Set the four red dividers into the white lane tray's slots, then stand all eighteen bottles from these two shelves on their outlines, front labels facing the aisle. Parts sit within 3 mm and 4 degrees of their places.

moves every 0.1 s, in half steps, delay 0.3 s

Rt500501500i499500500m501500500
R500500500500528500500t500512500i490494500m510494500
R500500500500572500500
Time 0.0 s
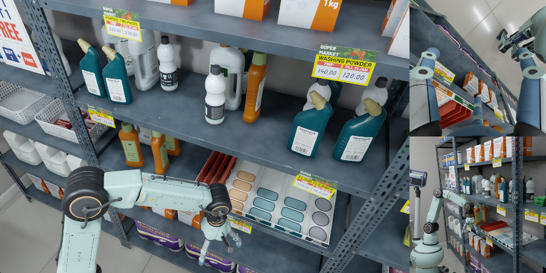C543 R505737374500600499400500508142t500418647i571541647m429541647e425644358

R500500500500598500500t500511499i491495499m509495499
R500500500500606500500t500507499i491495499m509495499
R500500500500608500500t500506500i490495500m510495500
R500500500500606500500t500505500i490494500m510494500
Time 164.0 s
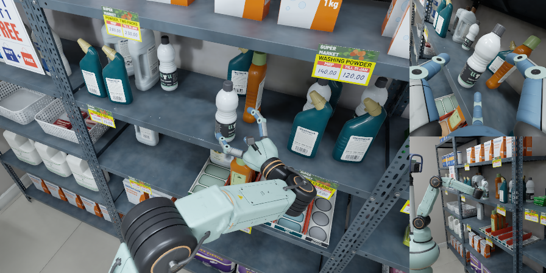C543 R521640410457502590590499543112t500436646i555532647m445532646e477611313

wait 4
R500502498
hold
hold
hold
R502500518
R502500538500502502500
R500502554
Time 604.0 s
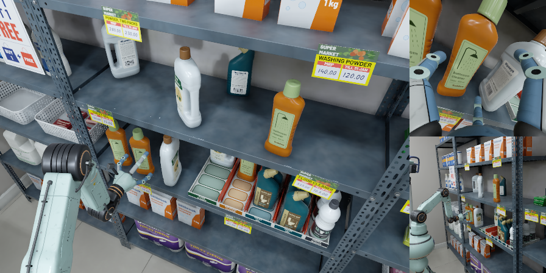C543 R429730459542499591591503458136t500429647i568539646m432539646e404647386

R594494452500508500500
R596496454500508500500
R595496458500508500500
R592496470500510500500
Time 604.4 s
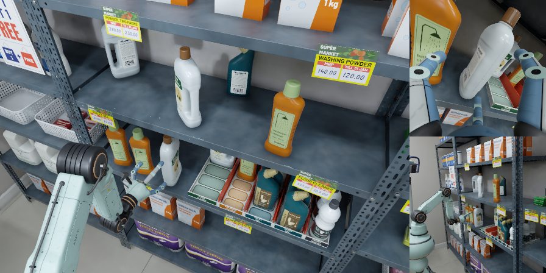C543 R447730447547499588588503453136t500429647i568539646m432539646e417644383

R593496478500510500500
R594496490500510500500
R599496499500510500500
R604496505498512500500
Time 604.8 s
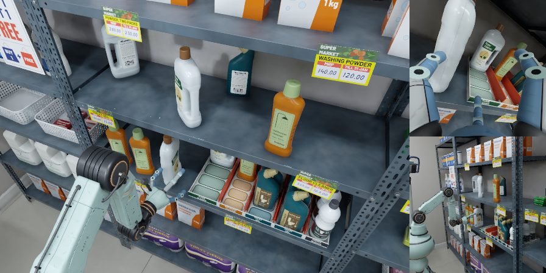C543 R468729438552499585585503448136t500429647i568539646m432539646e432643377

R602496509498512500500
R591498510500510500500
R582500509500510502500
R581502511500510502500
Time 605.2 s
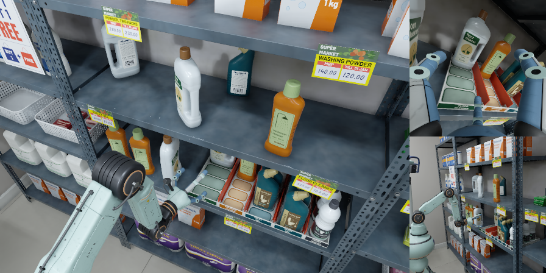C543 R490728437559499581581502441136t500429647i568539646m432539646e443644372

R585504515500510500500
R588506520498510500500
R586506525498510500500
R566504525
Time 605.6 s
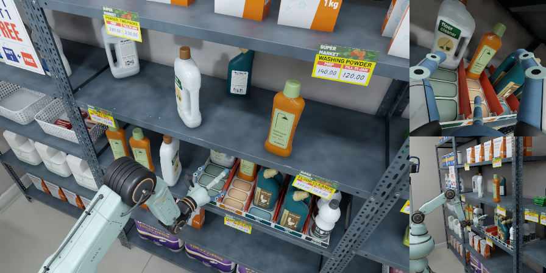C543 R510728439565499576576503436136t500429647i568539646m432539646e450647369

R540502522500504500500
R519502512
R504500504
R500500500
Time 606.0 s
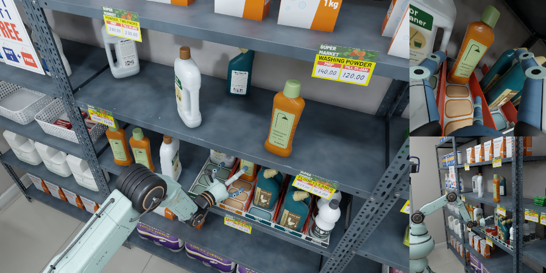C543 R528729443569500572572502431136t500429647i568539646m432539646e455653369

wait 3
Rt500498499i495497500m505497500
hold
Rt500498500
hold
hold
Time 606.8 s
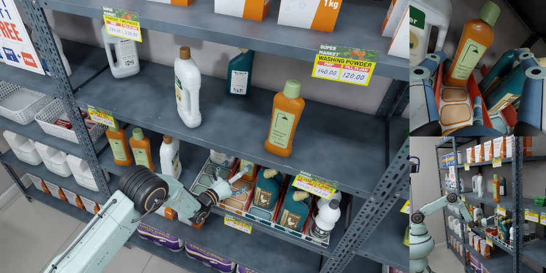C543 R531729445570500571571502430134t500429647i567539646m433539647e456654369

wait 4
R510500515500498502500
R523502531
R530502541500498500500
R533502548500498500500
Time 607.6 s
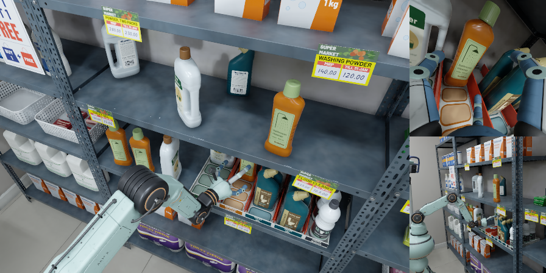C543 R531729445570500572572502430129t500427647i563536646m437536647e456654369

R535502546
R534500540500498502500
R530500536
R529500531
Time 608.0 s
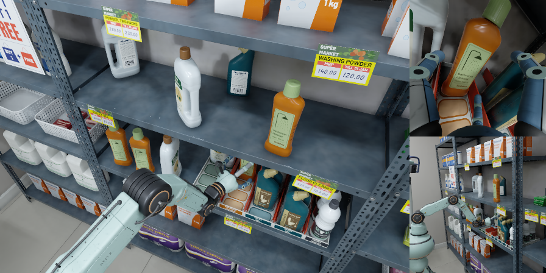C543 R538729455569500572572502431129t500427647i563536646m437536647e457660371

R527500529
R522500522
R511500513
hold
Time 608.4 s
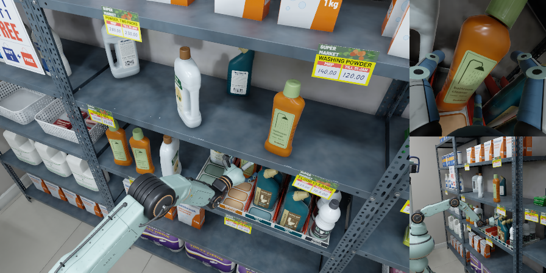C543 R545729463568501573573503432129t500427647i563536646m437536647e459667373

hold
hold
Rt500506500i491495500m508495500
Rt500515502i484491502m515491502
Rt500515502i485491502m515491502
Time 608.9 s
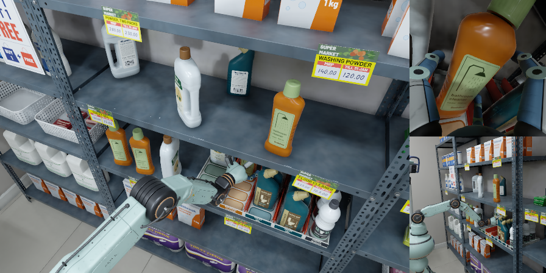C543 R547729465568501573573503432129t500427647i563536646m437536647e460670373

Rt500514501i487492500m514492500
R500500500t500511499i486491499m515490499
Rt500511499i485489499m515488499
Rt500515499i485486498m516486498
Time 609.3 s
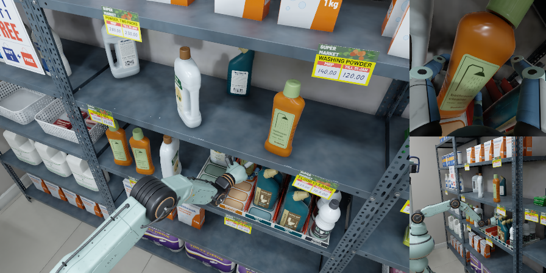C543 R547729465569501573573503432102t500440648i550530648m449530648e460670373

Rt500522498i486483498m515483498
Rt500527497i488482497m513482497
Rt500532497i489481497m512480497
hold
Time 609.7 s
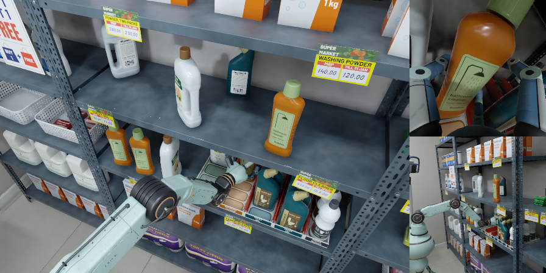C543 R547729465568501573573503432092t500440647i543527647m457528647e460670373

hold
hold
hold
R502500498
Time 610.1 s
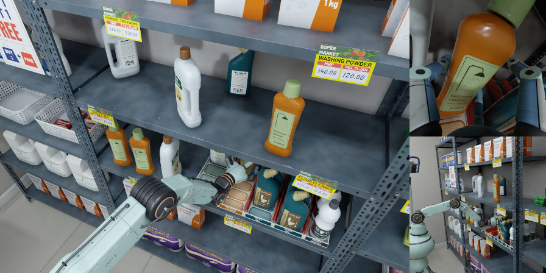C543 R547729465568501573573503432090t500442647i542527647m457527647e460670373

hold
hold
hold
R502494500
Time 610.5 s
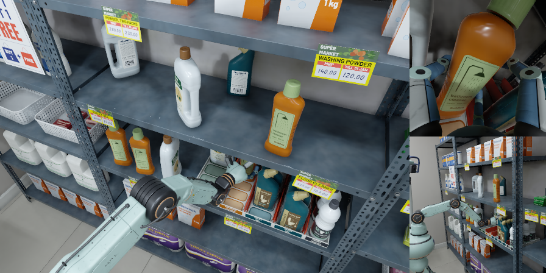C543 R547729465568501573573503432090t500442647i542527647m457527647e460670373

R502488500
R500488500
hold
hold
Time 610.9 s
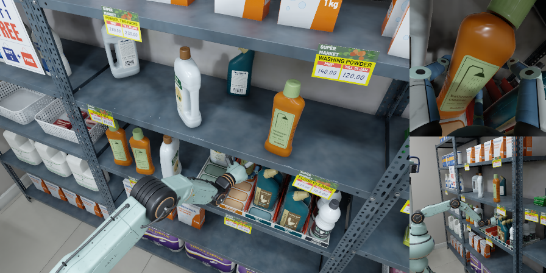C543 R547729465568501573573503432090t500442647i542527647m457527647e460670373

R500496500
hold
hold
R498496498
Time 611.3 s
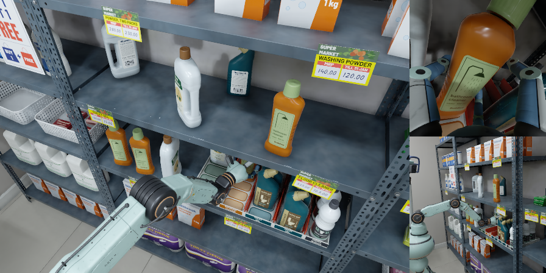C543 R547728465568501573573502432090t500442647i542527647m457527647e460669373

hold
hold
R500498500
hold
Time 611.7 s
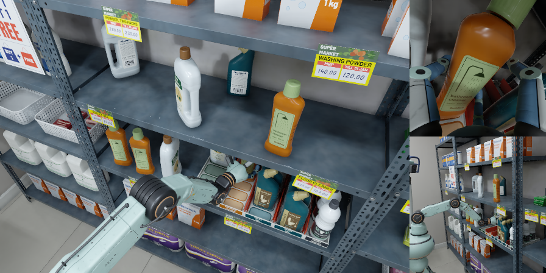C543 R547728465568501573573502432090t500442647i542527647m457527647e460669373

R500498500502498500500
R498498500502496500500
R498498500500494498500
R496498500500492498500
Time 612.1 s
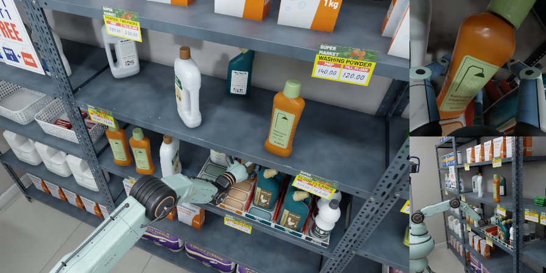C543 R547728465568501573573503432090t500442647i542527647m457527647e460669373

R496502502502492498500
R496504502502492498500
R498502502502494498500
hold
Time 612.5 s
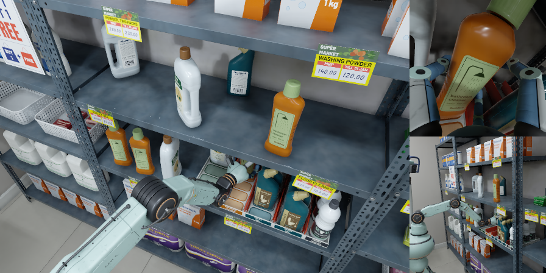C543 R547728465565500576576502435090t500442647i542527647m457527647e461669372

hold
hold
hold
hold
